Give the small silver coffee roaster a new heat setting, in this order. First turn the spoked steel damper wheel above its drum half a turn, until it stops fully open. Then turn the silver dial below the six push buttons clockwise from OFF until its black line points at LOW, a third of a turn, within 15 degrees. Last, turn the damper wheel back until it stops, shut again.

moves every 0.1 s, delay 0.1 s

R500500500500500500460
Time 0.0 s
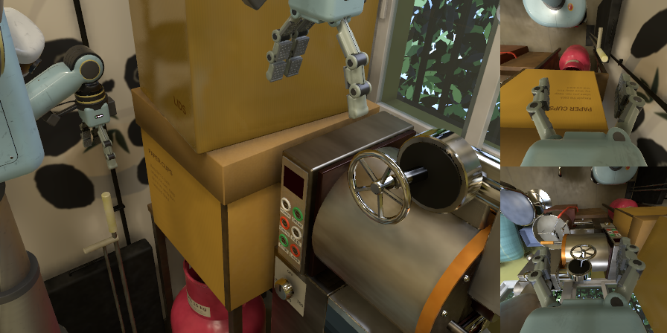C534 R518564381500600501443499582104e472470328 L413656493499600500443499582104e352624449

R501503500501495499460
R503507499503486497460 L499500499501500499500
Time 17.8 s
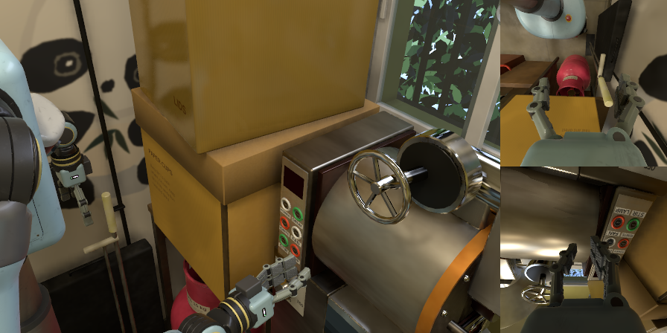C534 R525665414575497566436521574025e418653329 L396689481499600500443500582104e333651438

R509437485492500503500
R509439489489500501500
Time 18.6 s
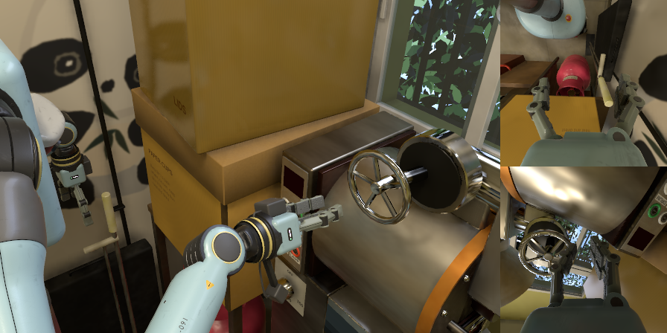C534 R531621405576516563438546563025e457627296 L396689481499600500443499582104e333651437

R510487498496500495500
hold
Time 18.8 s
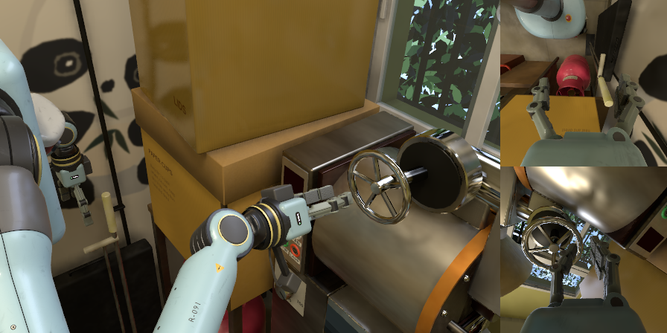C534 R534616404577516562440554560025e463622295 L396689481499600500443499582104e333651437

R501500499500501499500
hold
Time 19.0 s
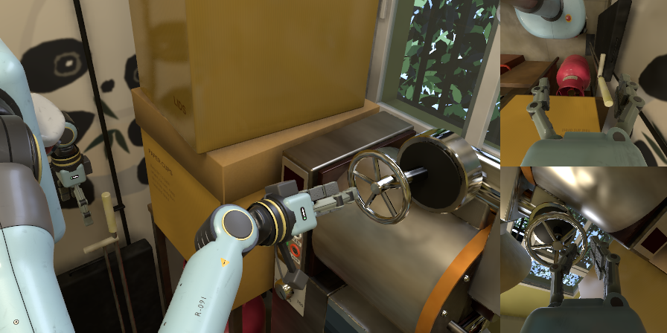C534 R535615404577515562441556559025e464620294 L396689481499600500443499582104e333651437

hold
R502502505500497500500
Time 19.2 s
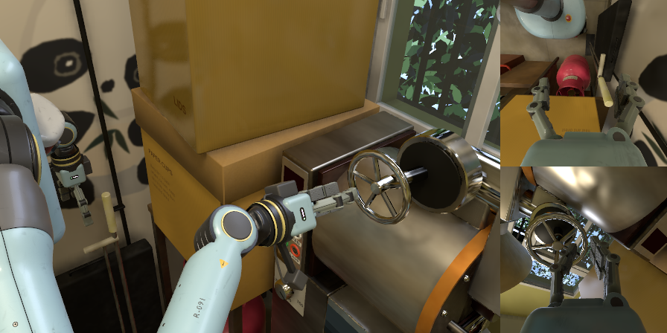C534 R535615404577515562442556559025e464621295 L396689481499600500443499582104e333651437

R505503510500495501500
R508503512500493501500
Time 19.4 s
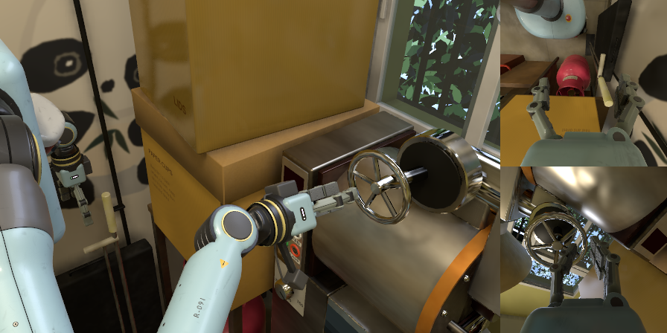C534 R536615405577515563441556559025e464622295 L396689481499600500443499582104e333651437

R510502511500493500500
R509502509500494500500
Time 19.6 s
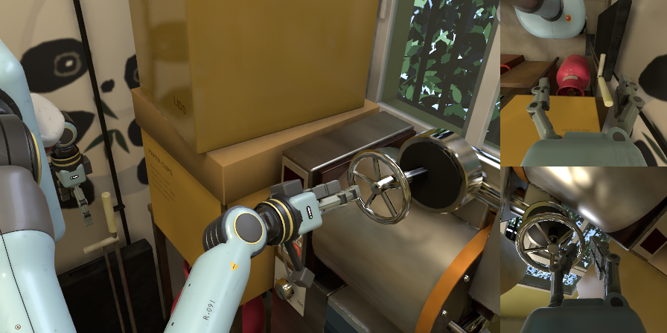C534 R537616407574515566438555556025e464624297 L396689481499600500443499582104e333651437

R507501506500496500500
R505500505500497500500
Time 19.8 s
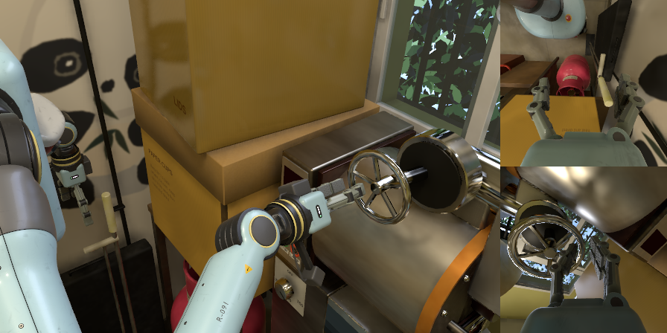C534 R540616409571515569436556553025e465625299 L396689481499600500443499582104e333651437

R504499504500498500481
R503500502500498500500
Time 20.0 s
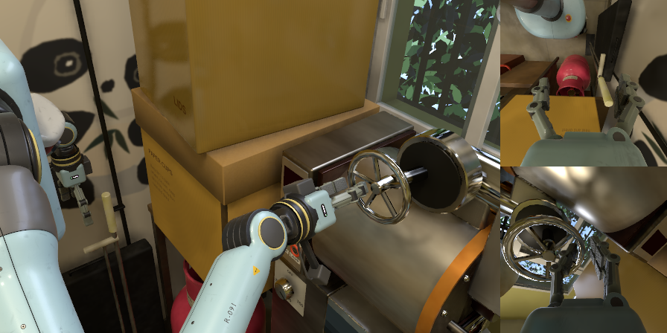C534 R541616410569515571435556552025e466625300 L396689481499600500443499582104e333651437

R502500501
hold
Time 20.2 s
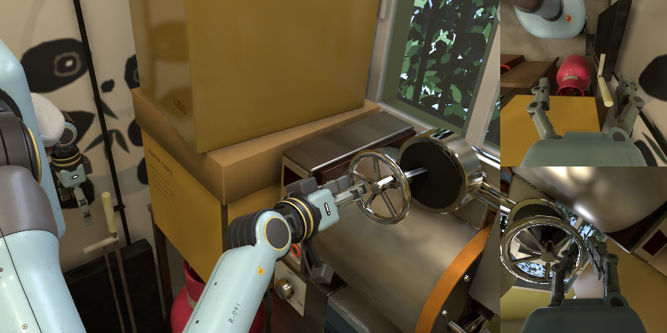C534 R542616410568514571435556551014e466626300 L396689481499600500443499582104e333651437

hold
hold
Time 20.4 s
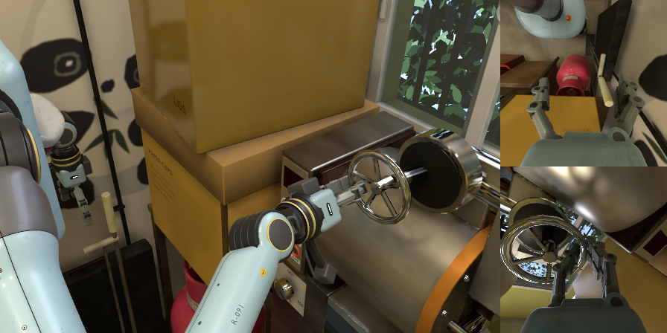C534 R542616410568514572435556551011e466625300 L396688481499600500443499582104e333651437

R500505500495500497500
R501507498488499493500
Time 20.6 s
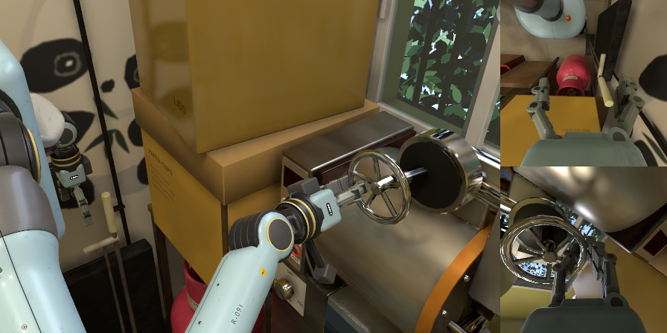C534 R542616410568514572435556551011e466625300 L396689481499600500443499582104e333651437

R503511495479499488500
R505512491472499483500
